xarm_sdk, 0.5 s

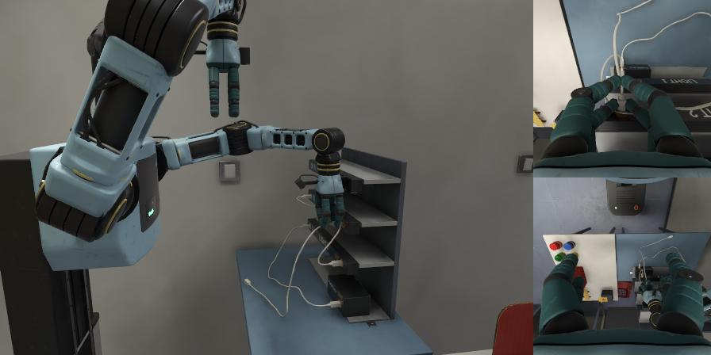R 278 -47 576, 0 0 -100, 0 100 0, 112, tips 19 -66 131, 19 66 131, -19 66 131, -19 -66 131. L 558 94 282, 4 0 -100, 0 100 0, 0, tips 19 4 132, 19 -8 132, -19 -12 130, -19 11 131. Base. Camera 264 -735 564, 14 97 -18, 99 -14 0
right.set_servo_cartesian([277.6, -46.9, 575.7, -179.9, 0.0, -180.0])
right.set_gripper_position(850)
right.move_thumb(18.6, -65.9, 131.1)
right.move_index(18.6, 65.7, 131.2)
right.move_middle(-18.6, 65.7, 131.2)
right.move_ring(-18.6, -65.7, 131.2)
left.set_servo_cartesian([557.6, 93.7, 282.1, 179.9, 2.5, -179.8])
left.set_gripper_position(0)
left.move_thumb(18.7, 4.5, 132.0)
left.move_index(18.6, -7.6, 132.3)
left.move_middle(-18.6, -11.5, 130.3)
left.move_ring(-18.6, 11.1, 130.9)
base.move(0.0, 0.0, 0.0)

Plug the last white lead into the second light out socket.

right.set_servo_cartesian([280.6, -47.4, 575.0, -179.9, -0.1, -180.0])
left.set_servo_cartesian([561.8, 93.5, 281.3, 179.9, 3.0, -179.7])
left.move_thumb(18.7, -18.9, 117.3)
left.move_index(18.6, 25.9, 109.6)
left.move_middle(-18.6, 18.0, 112.6)
left.move_ring(-18.6, -19.4, 112.0)
